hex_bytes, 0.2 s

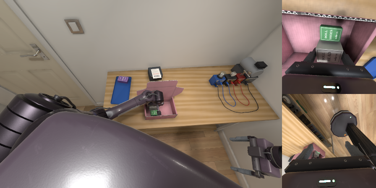R 408 533 22, -32 94 13, -37 0 -93, 110. L 99 764 365, -2 98 21, -100 0 -7, 77. Head 27 58. Camera 807, 0 85 53, 100 0 0

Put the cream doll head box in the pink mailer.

8028057FF80080080000080980680C80080080030B800800
